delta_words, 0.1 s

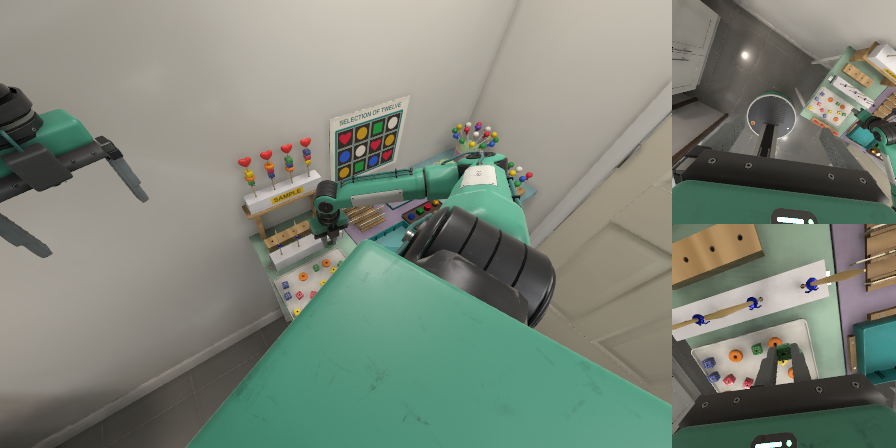R -22 681 513, 0 100 1, 90 0 45, 20. L -324 249 229, 0 100 0, 59 0 80, 110. Camera 775, 0 75 66, 100 0 0

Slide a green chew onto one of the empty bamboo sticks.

R left 41 up 39 near 4 ccw 2 close 2 L right 0
